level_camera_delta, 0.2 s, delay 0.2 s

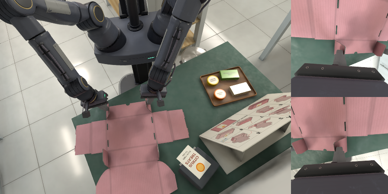R -261 814 393, 25 97 3, -96 25 -12, 0. L -50 814 420, -25 97 -3, -96 -25 -13, 0. Base. Camera 886, -7 87 48, 100 8 0

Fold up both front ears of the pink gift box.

R532538504499500508500 L468538496500500492500 B500500500
